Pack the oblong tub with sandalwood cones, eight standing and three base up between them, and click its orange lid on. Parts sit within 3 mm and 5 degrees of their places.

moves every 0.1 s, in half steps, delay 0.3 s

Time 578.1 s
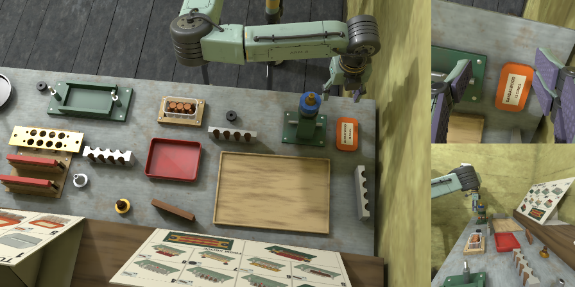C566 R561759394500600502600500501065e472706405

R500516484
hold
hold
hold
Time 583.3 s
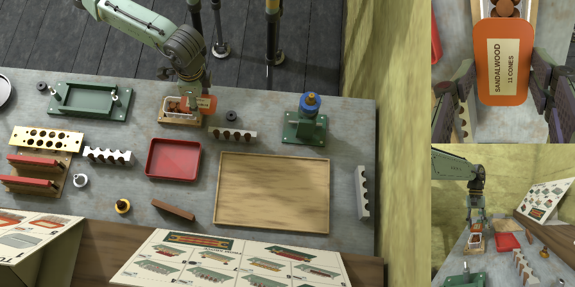C566 R467760397501600500516500599056e402715458

R451500511
R437502514
R442508511e484516545
R459520509e489514534
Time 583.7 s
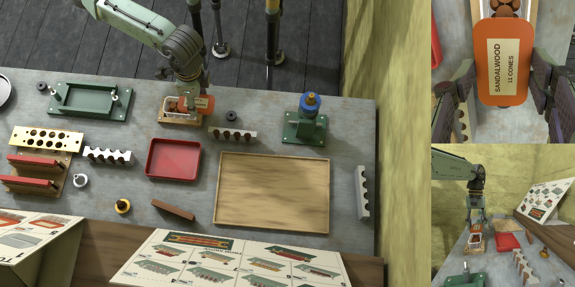C566 R464761397500600500516500599056e401715459

R480528504e492514518
R496526500
R500518500
R500512500
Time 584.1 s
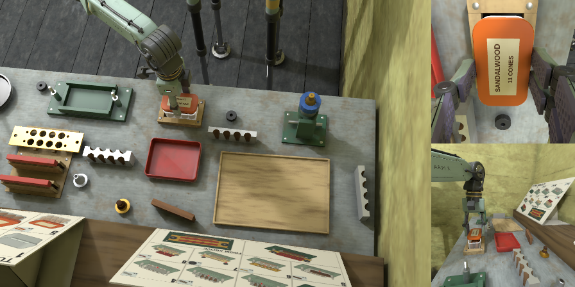C566 R453763399500600500516500599056e398719468

R500510500
R500510500
R500508500
R500512500
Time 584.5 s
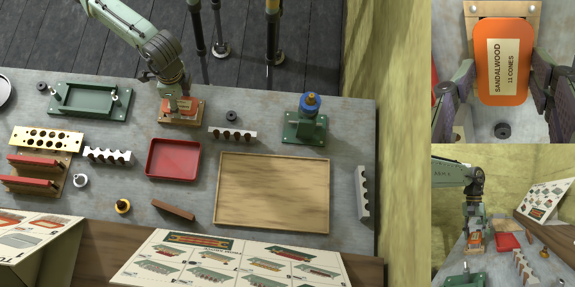C566 R453767399500600500516500599056e397721468

R500516500
R500518500
R500518500
R500520500
R500518500
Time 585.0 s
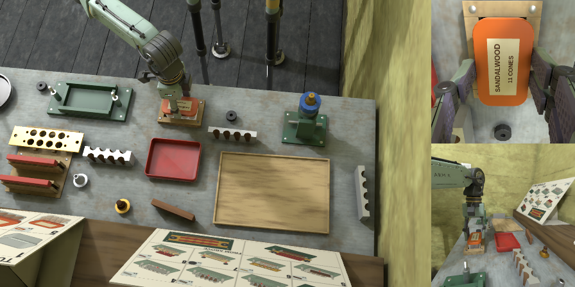C566 R453768399500600500516500599056e397722468

R500514500
R500508500
R500504500
R500500500
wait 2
R500500500500500500518
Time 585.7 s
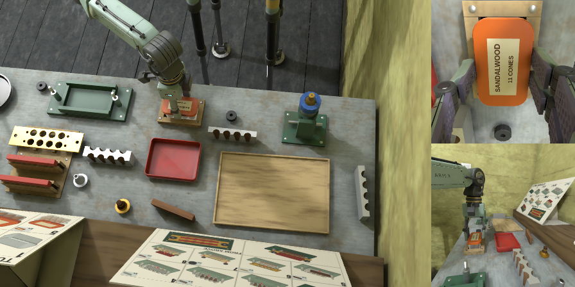C566 R453768399500600500516500599056e397722468

hold
hold
hold
hold
hold
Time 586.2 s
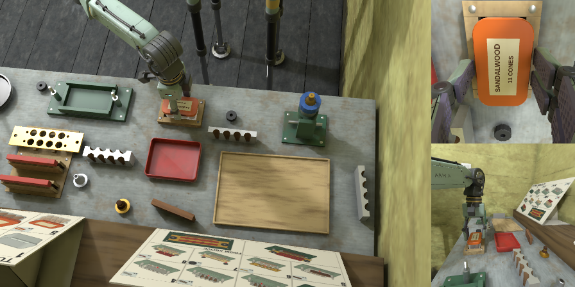C566 R453768399500600500516500599065e397722468

R500486500
R500462500e504478503
R500438504494500501500e506466511
R503422510485500506500e504460525
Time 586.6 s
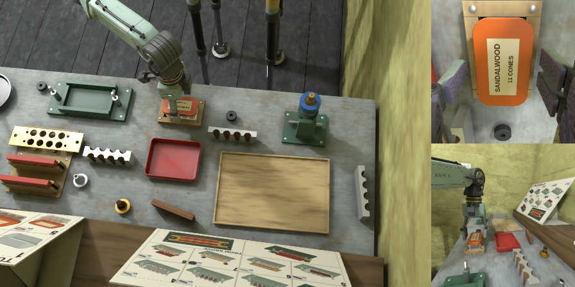C566 R453768399500600500516500599074e397722468

R507420517479500507500e503462535
R507424521475500509500
R507436521477500508500
R506448519483500507500
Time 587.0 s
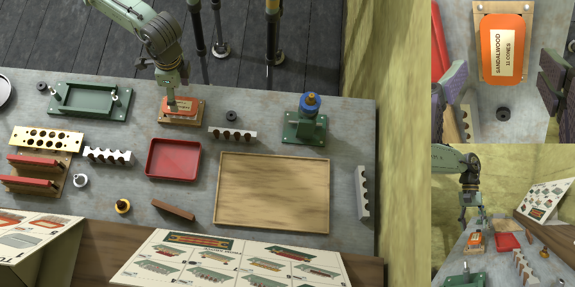C566 R454754401498600493516508598074e398716470

R505464513489500504500
hold
R500498500
hold
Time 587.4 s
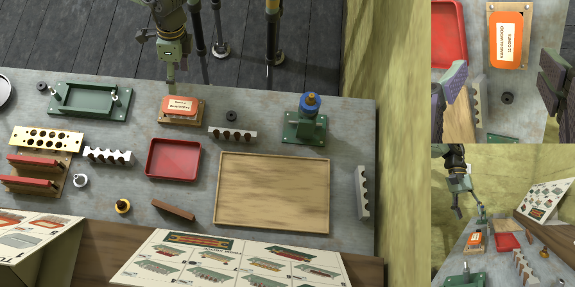C566 R455741405492597478515523596074e398711478

hold
hold
hold
hold
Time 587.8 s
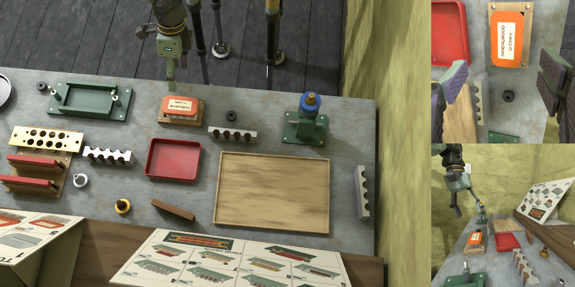C566 R455740405492597477515524596074e398710479

hold
hold
hold
hold
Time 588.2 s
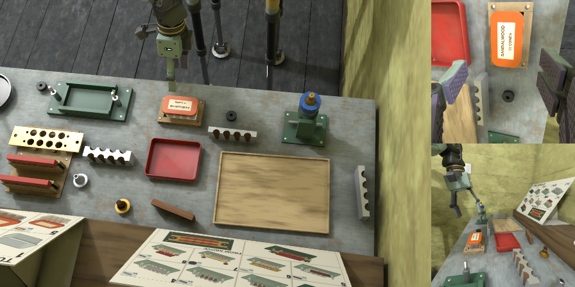C566 R455740405492597477515524596074e398710479

hold
hold
hold
hold
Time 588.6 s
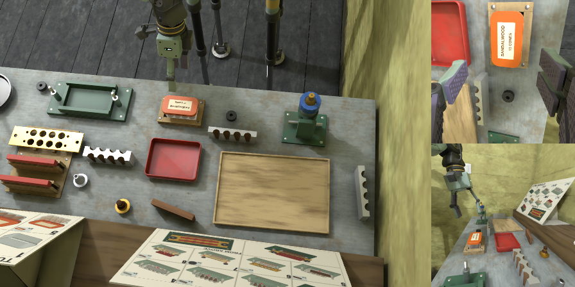C566 R455740405492597477515524596074e398710479

done
